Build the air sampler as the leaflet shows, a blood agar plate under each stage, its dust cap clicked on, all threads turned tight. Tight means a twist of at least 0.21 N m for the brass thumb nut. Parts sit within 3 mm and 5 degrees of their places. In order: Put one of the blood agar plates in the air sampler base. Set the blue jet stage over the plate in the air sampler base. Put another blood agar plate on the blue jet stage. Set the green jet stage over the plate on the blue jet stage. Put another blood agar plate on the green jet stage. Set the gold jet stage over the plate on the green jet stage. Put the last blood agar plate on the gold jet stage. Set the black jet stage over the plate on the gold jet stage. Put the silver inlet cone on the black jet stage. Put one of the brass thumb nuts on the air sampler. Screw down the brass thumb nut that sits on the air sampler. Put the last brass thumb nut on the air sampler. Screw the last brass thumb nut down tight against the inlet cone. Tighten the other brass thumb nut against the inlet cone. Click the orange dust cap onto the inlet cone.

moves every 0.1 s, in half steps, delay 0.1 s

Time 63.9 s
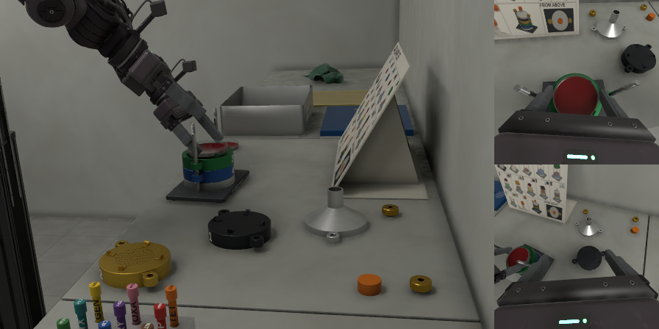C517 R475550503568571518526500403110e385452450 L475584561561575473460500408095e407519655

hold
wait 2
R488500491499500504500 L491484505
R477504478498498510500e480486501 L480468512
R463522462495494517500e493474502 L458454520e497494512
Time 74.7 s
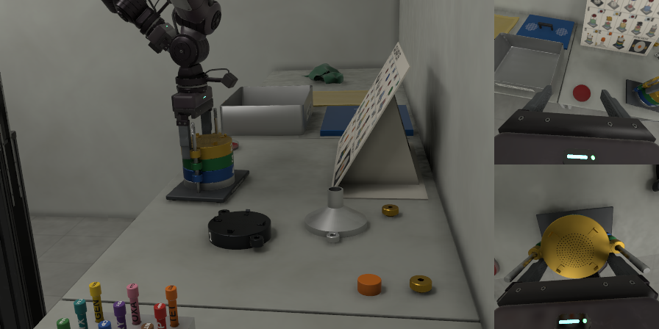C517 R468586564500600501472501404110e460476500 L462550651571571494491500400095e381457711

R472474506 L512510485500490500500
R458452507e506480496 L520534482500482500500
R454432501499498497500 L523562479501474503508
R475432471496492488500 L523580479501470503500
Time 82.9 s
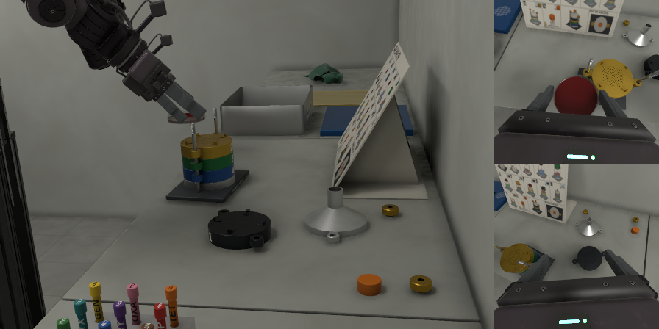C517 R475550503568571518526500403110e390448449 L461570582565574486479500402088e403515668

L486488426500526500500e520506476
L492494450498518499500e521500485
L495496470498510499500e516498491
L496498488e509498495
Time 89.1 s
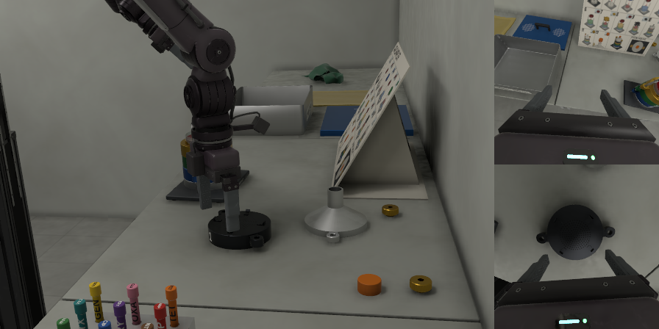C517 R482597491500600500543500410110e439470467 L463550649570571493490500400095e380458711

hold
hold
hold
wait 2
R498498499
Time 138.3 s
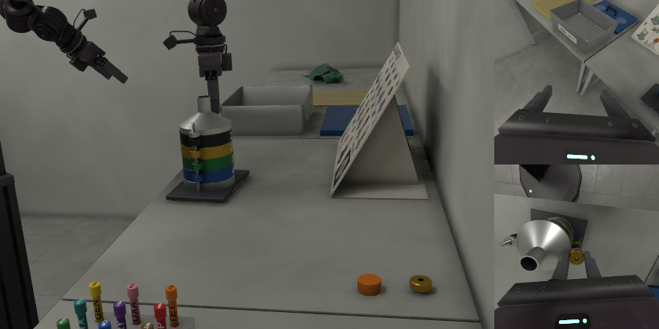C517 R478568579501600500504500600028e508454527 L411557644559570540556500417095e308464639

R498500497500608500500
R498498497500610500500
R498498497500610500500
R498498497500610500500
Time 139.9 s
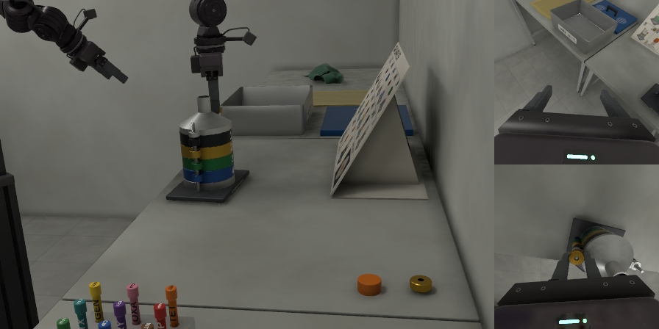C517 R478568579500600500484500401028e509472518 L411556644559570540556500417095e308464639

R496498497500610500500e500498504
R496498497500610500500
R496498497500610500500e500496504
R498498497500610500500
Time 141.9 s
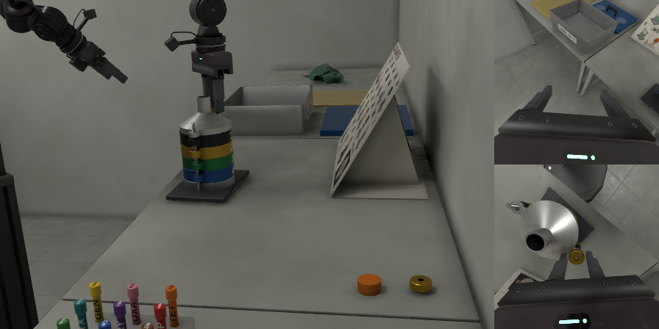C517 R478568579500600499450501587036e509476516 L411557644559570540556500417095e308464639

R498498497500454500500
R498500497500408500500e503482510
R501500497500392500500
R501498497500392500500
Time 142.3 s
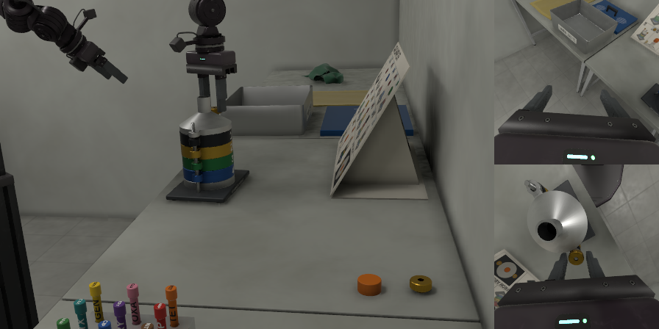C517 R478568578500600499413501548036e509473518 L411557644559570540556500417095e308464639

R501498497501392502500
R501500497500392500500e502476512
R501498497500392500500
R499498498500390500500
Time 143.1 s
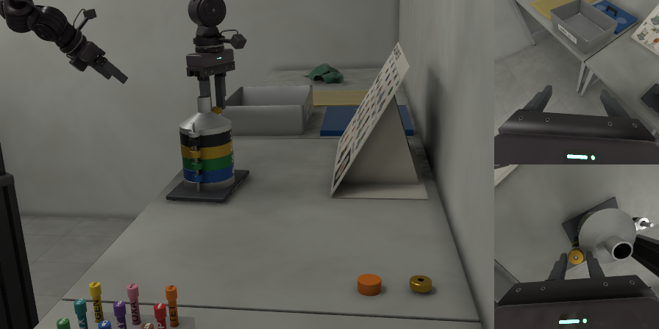C517 R478568578501600500458500409036e510463522 L411557644559570540556500417095e308464639

R499498498499390503500
R499498498499390503500e499470514
R501500497500392500500
R500500496502392499500
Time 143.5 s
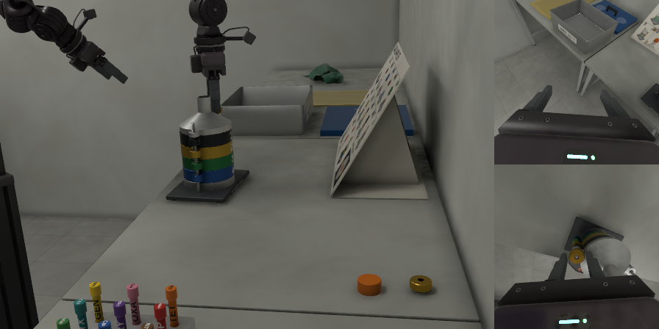C517 R478568579500600499538499408036e509458525 L411557644559570540556500417095e308464639

R500498496500392500500
R501498497501392502500
R499500498501392502500e498488505
R499500498500390500500e500502500 Le500502500
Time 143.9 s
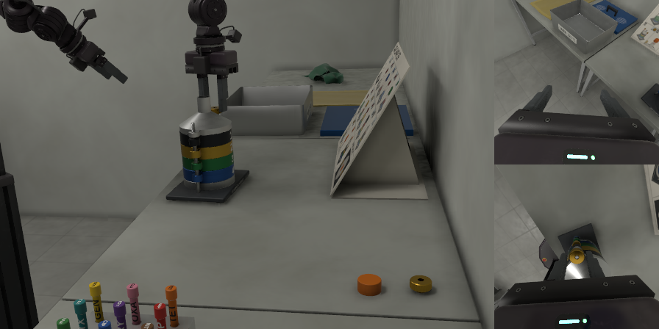C517 R478568579500600500594500465036e508454527 L411557644559570540556500417095e308464639

R501498497500392500500
R501498497500392500500e499502503
R501498497500392500500e499504503
R500500496500390500500e500504500
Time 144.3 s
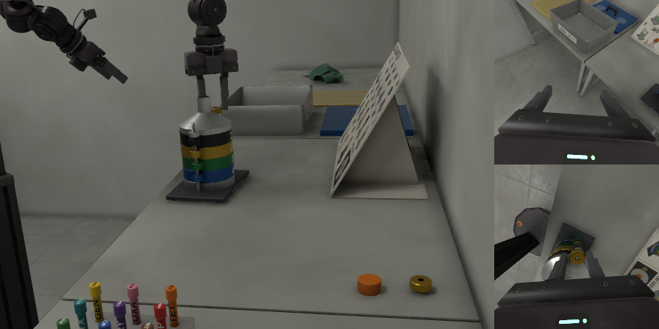C517 R478568579500600499594500535036e508454528 L411557644559570540556500417095e308464639

R501500497501390502500e500502500
R500498496499392503481e499496503
R501498497500392500500
R499500498500398500500
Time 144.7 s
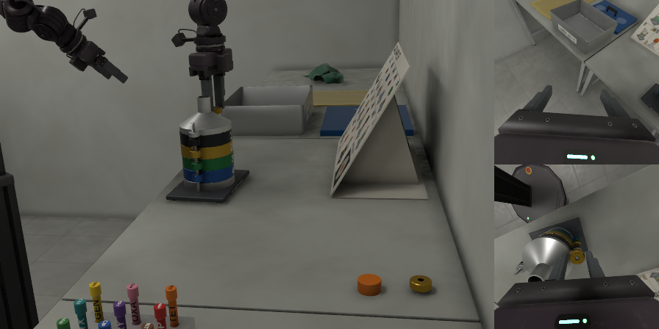C517 R478568578500600499528501596036e508453528 L411556644559570540556500417095e308464639

R499498498500436500500
R498498497500478500500
hold
hold
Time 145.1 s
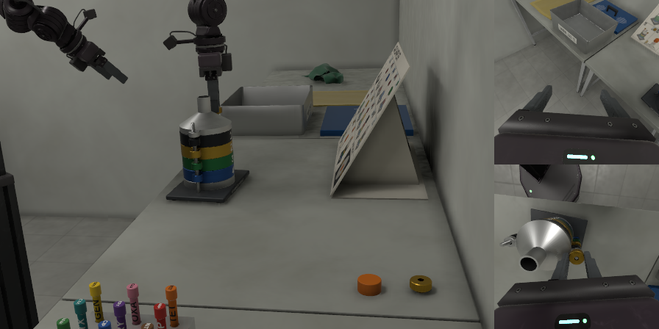C517 R478568579501600500500500600029e507451530 L411557644559570540556500417095e308464639

hold
hold
R498498497500546500500
R498498497500592500500
R498498497500608500500
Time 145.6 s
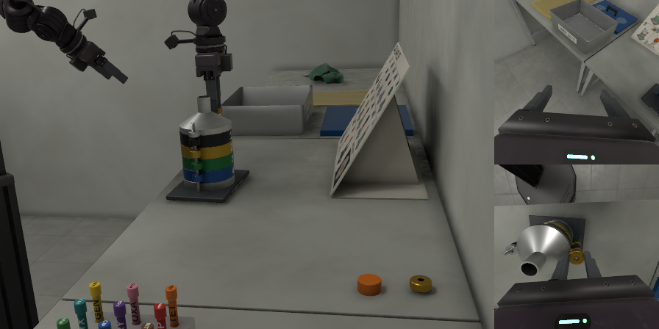C517 R478568579501600499533500595029e508453528 L411557644559570540556500417095e308464639

R498498497500610500500
R498498497500610500500
R498498497502610499500
R498498497502610499500
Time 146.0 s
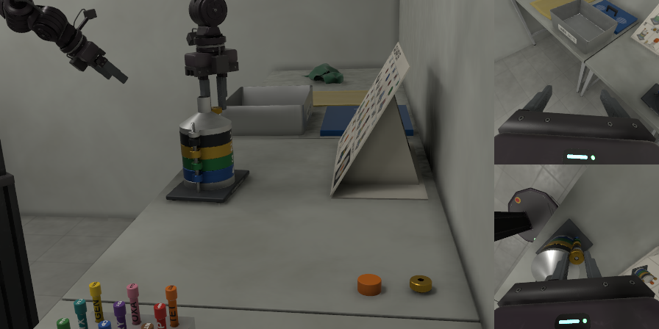C517 R478568579500600499591500541029e509460524 L411557644559570540556500417095e308464639

R498498497500610500500
R498498497500610500500e501520490
R498498497499612498500
R497498495499612498500
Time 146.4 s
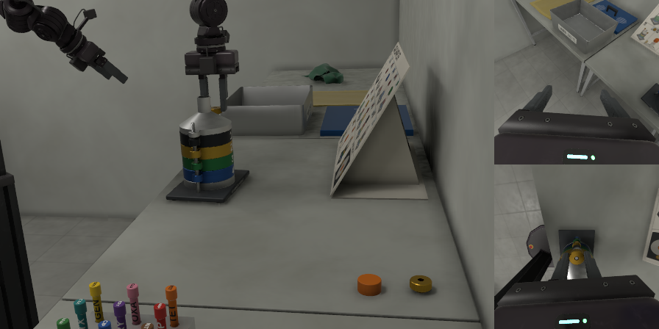C517 R478568579500600499592500461029e510465521 L411557644559570540556500417095e308464639

R497498495499610498500
R497498495499608498500
R497498495499610498500e498516497
R497498495499610498500
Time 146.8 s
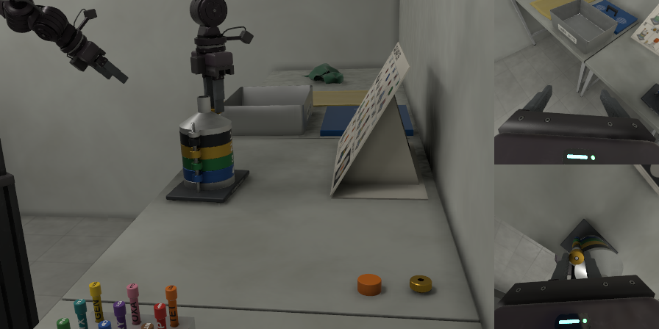C517 R478568579500600500533500406029e510470519 L411556644559570540556500417095e308464639

R498498497500610500500
R496498497500610500500e498508501
R496496497500610500500e500498504
R496496497500610500500
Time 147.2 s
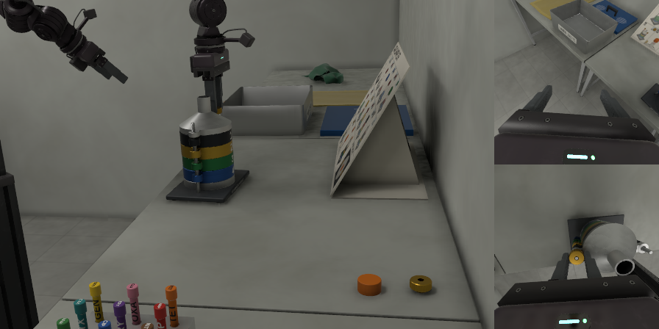C517 R478568579500600500453500411029e509472518 L411557644559570540556500417095e308464639

R496496497500608500500e499500503
R496496497500610500500e500494504
R498496497500610500500e500500500
R498496497500610500500e500494504
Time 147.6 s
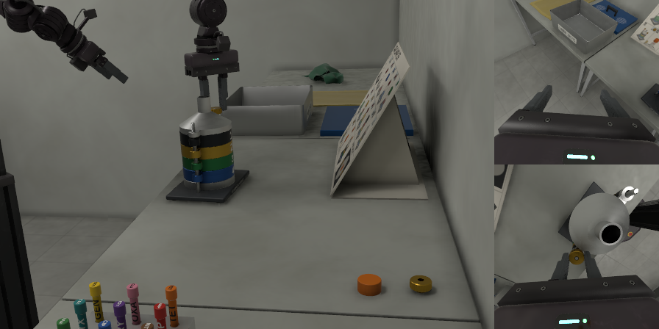C517 R478568578500600499404500474029e509472518 L411557644559570540556500417095e308464639

R498496497500610500500
R498496497500608500500
R498496497499610498500
R498496497499610498500e497512499
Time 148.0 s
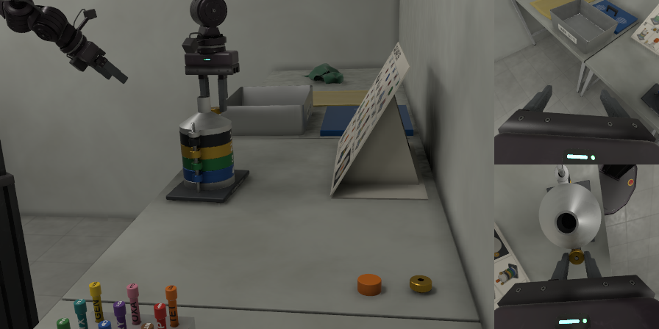C517 R478568578500600499415500553029e509475517 L411557644559570540556500417095e308464639

R498496497499602498510
R498496497499562498508
R498496497500522500500
R498496497500504500500
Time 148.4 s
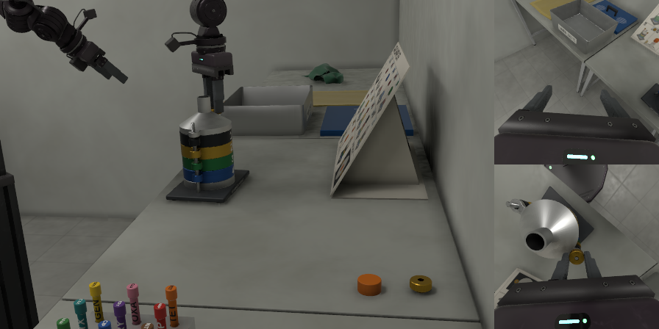C517 R478568579500600500450500587029e509476516 L411557644559570540556500417095e308464639

hold
hold
hold
hold
hold
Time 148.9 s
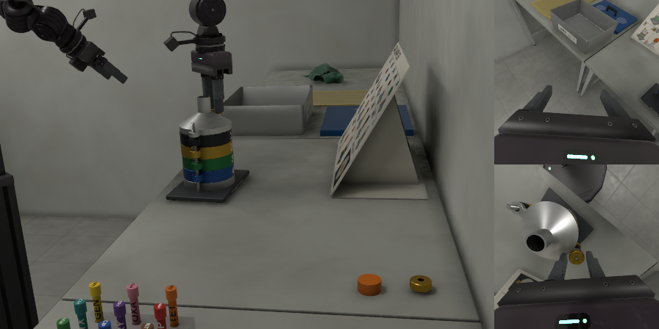C517 R478568578500600499450500587037e509476516 L411557644559570540556500417095e308464639

R501500497500454500500
R501498497500408500500
R499498498500392500500e503482510
R499498498500392500500
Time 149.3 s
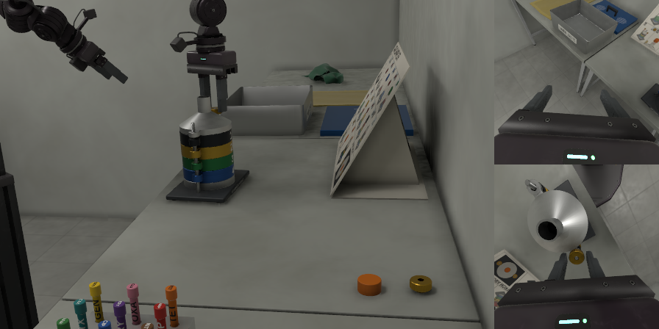C517 R478568578500600499413500549037e509474517 L411557644559570540556500417095e308464639

R501500497500392500500e503478510
R501500497501392502500
R500498496500392500500
R498498497500390500500e503478510
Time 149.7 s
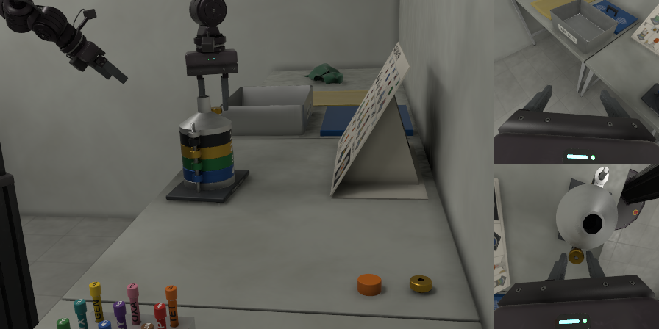C517 R478568579500600499402500480037e509471518 L411557644559570540556500417095e308464639

R499498498500390500500
R499498498500392500500
R501498497501392502500e499474514
R501500497501392502500
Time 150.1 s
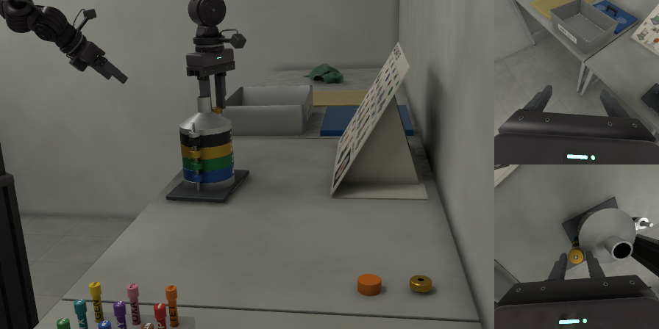C517 R478567579500600499458499409037e510465521 L411557644559570540556500417095e308464639

R501500497500392500500
R498498497500390500500
R498498497500390500500e497476515
R501498497500392500500
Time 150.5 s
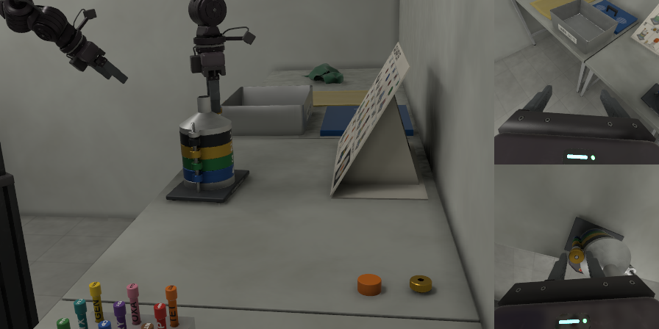C517 R478568578500600499538499407037e509460524 L411557644559570540556500417095e308464639

R501498497501392502500e496470518
R499500498501392502500
R501500497500392500500e497488511
R501498497500392500500e498498505
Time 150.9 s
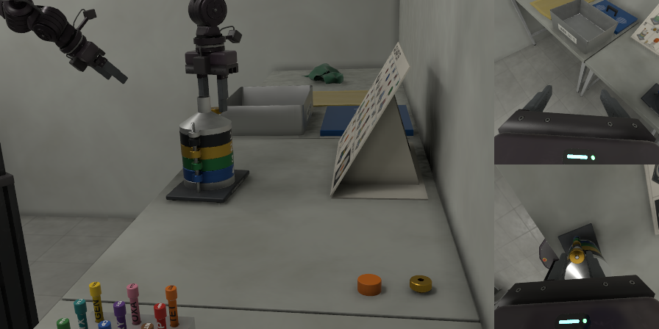C517 R478568579500600499593499464037e508455527 L411557644559570540556500417095e308464639

R501498497501390502500e500502500
R501498497501390502500e499498503
R500500496500392500500e499502503
R499500498500392500500e498500505
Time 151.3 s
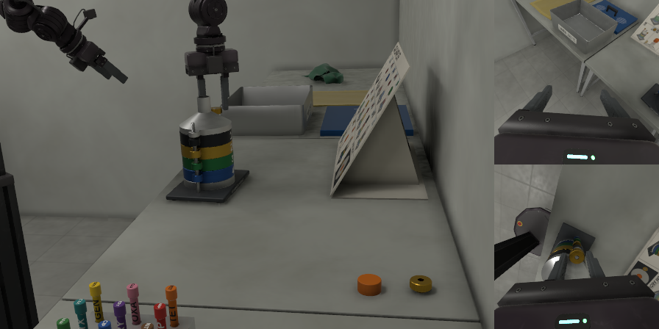C517 R478567578500600499590500545037e508454527 L411557644559570540556500417095e308464639

R498500497500392500500e499502503
R499498498501390502480e499498503
R500498496501390502500
R501498497500400500500
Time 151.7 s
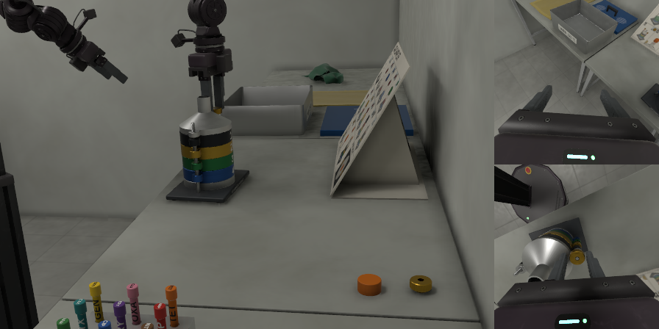C517 R478568579500600500538500593037e508454527 L411556644559570540556500417095e308464639

R501500497500438500500
R498500497500478500500
R500500496500496500500
hold
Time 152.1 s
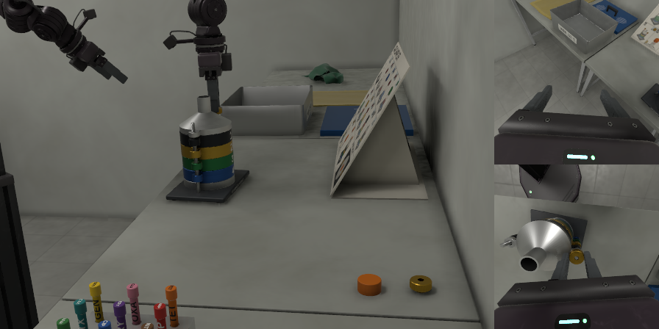C517 R478568579500600500500500600029e508451529 L411557644559570540556500417095e308464639

hold
hold
R498500497500546500500
R498500497500592500500
R498500497500608500500
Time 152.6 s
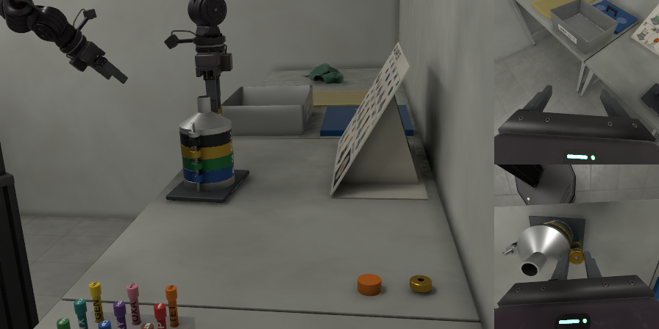C517 R478568579500600500533500594029e508454528 L411557644559570540556500417095e308464639

R500500496500610500500
R500500496500610500500
R500498496500610500500
R500498496500608500500e501522490
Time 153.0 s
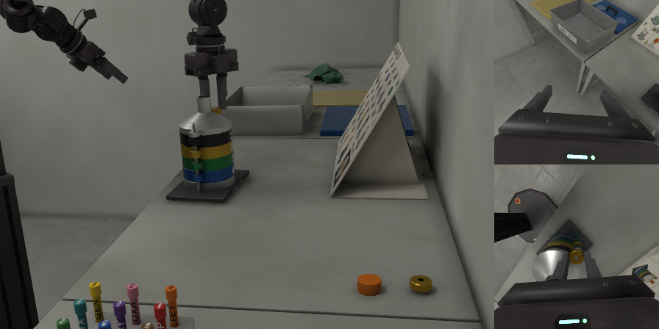C517 R478568579500600499592500540029e509460524 L411557644559570540556500417095e308464639

R497498495500610500500
R497498495500610500500
R497498495499608498500
R497498495499608498500
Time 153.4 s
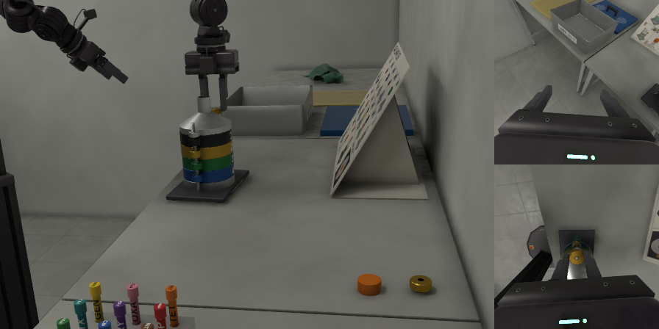C517 R478568579500600500592500460029e510465521 L411557644559570540556500417095e308464639

R497498495499610498500e499522494
R497498495499610498500
R497498495499608498500
R497498495500610500500e496518497
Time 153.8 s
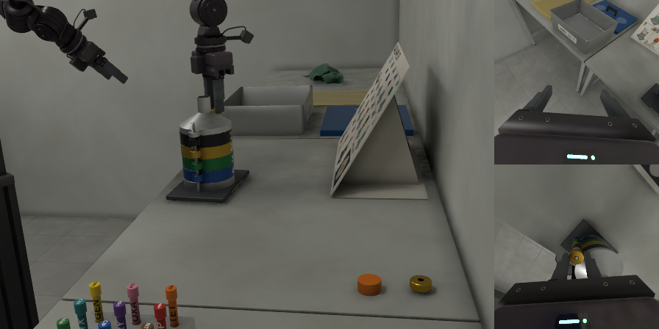C517 R478568579500600500533500406029e510470518 L411557644559570540556500417095e308464639

R495498496500610500500
R495498496500608500500e497506504
R496498497500608500500e500496504
R496498497500608500500
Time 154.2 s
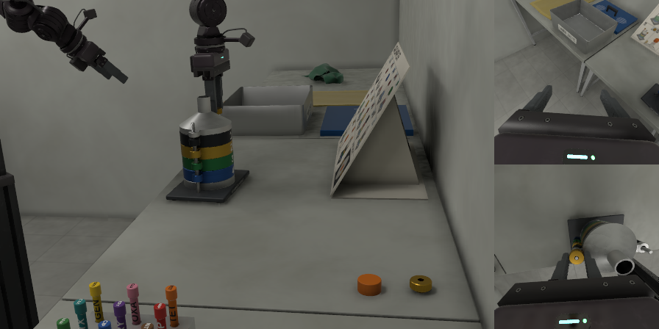C517 R478568578501600500453500412029e509471518 L411557644559570540556500417095e308464639

R496498497500610500500e499502503
R496498497500610500500e500498504
R496498497500610500500e500502500
R496498497500608500500e501496502
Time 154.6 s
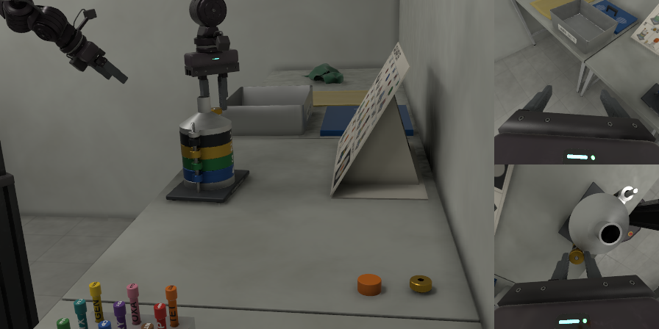C517 R478568578500600499403500474029e509472518 L411557644559570540556500417095e308464639

R496498497502608499500
R498498497502610499500
R499498498500610500500e496516497
R499498498500608500500
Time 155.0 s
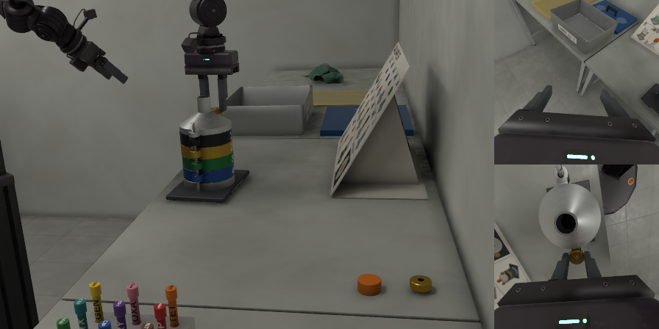C517 R478568578500600499416500554029e509474517 L411557644559570540556500417095e308464639

R499498498500600500510
R499498498499564498508
hold
R499498498500504500500
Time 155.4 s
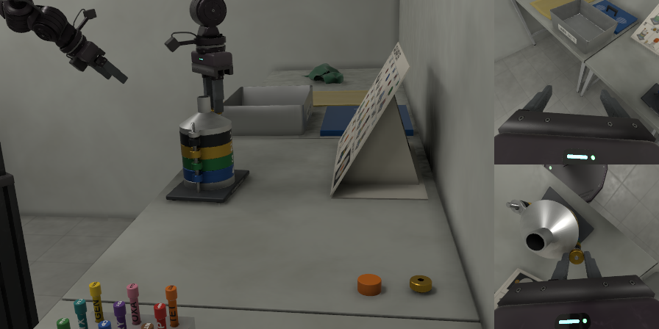C517 R478568578500600499451501587029e508477516 L411557644559570540556500417095e308464639

hold
hold
R500498496
hold
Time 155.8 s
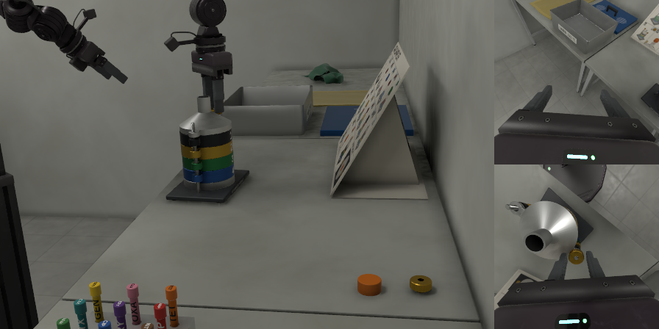C517 R478568578500600499451500587037e508477516 L411557644559570540556500417095e308464639

R501498497
hold
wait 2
R499494498500494500500
R499488498500486500500e503486505
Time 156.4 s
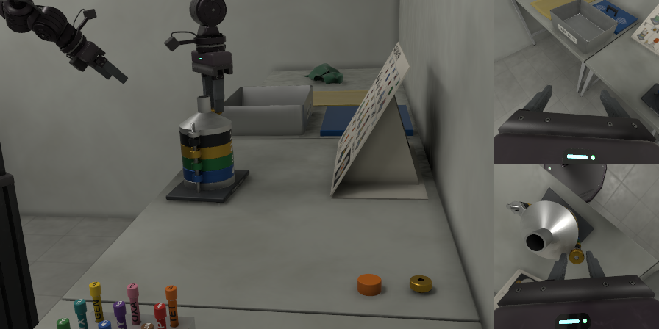C517 R478567578500600499450501587037e508477516 L411557644559570540556500417095e308464639

R499482498502478499500e507470508
R500474496500472500500e508462509
R500466496500466500500e507452512
R500458496500464500500e508444507
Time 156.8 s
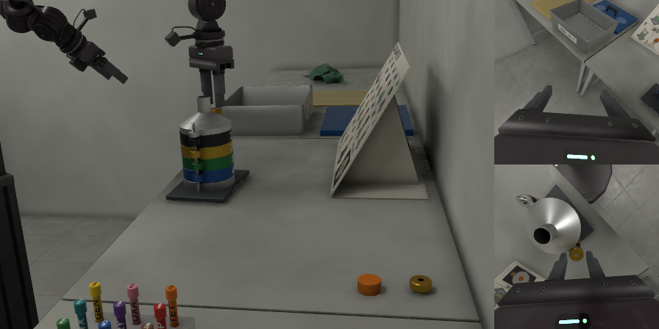C517 R478564578500600499438501579037e510472517 L411557644559570540556500417095e308464639

R507442487500466500500e509436495
R513432474500470500500e510426481
R528450448500478500500e508436449
R543476421500486500511e508464415
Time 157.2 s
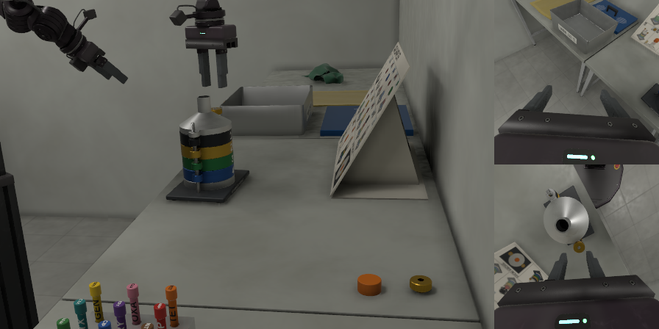C517 R480550575501600500419501558037e512454512 L411557644559570540556500417095e308464639

R551504407500488500500e503492400
R552522404500488500500
R551532407500486500500
R550536410500486500500
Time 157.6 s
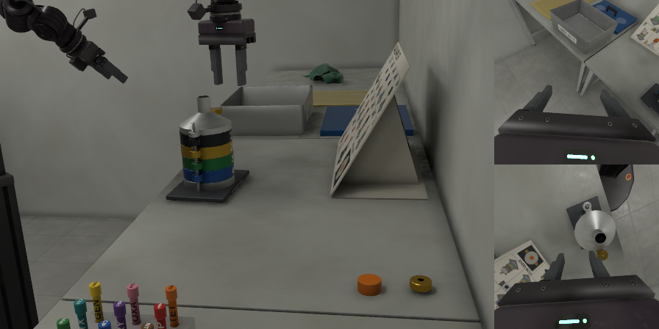C517 R491552555500600500413500550048e511454488 L411556644559570540556500417095e308465638

R549536411500488500500
R549534411499488498500
R550534410499486498500
R550536410500486500500
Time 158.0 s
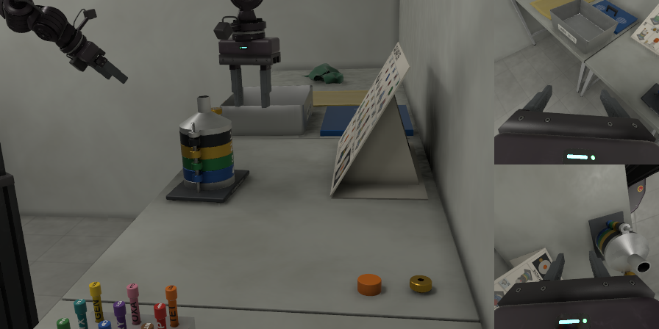C517 R502560536501600500409501541048e504457468 L411557644559570540556500417095e308465639

R549536411500486500500
R549534411500486500500
R549534411500486500500
R550534413499486498500
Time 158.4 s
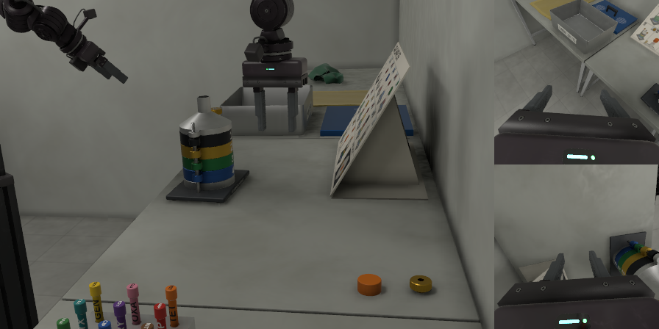C517 R513568516500600500405500532048e495458455 L411556644559570540556500417095e308465639

R550534413499486498500
R550534413500486500500
R549534411500486500500
R549534411501486497500
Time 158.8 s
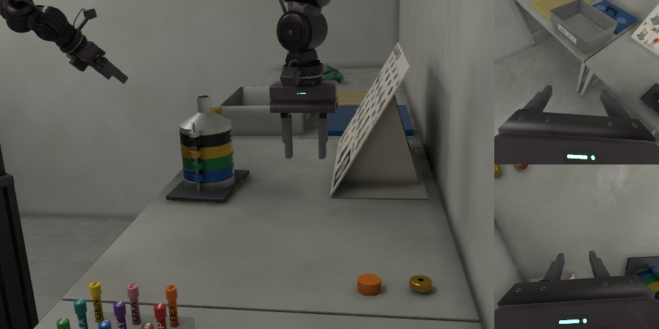C517 R524576497500600500402500521048e491459451 L411556644559570540556500417095e308465638

R549534411501486497500
R549534411500486500500
R550534413500486500500
R548534414499488498500
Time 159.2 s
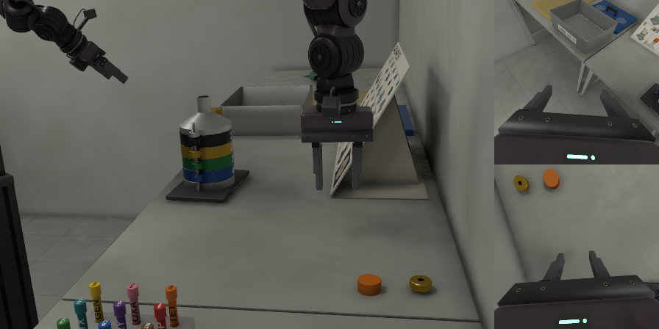C517 R536584477500600500401500511048e492459452 L411556644559570540556500417095e308465638

R548534414499488498500
R547534412500486500500e522534531
R548534414500486500500e521542537
R544532415499488498500
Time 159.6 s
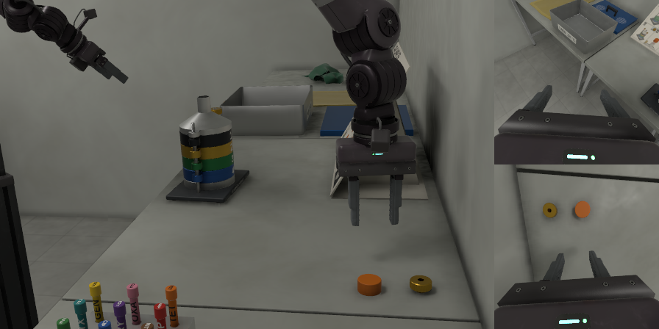C517 R546593458499600500400499501048e497466459 L411557644559570540556500417095e308465639

R542524428501490497500
R533520440499492498500
R522514458499494498500
R513508474499496498500
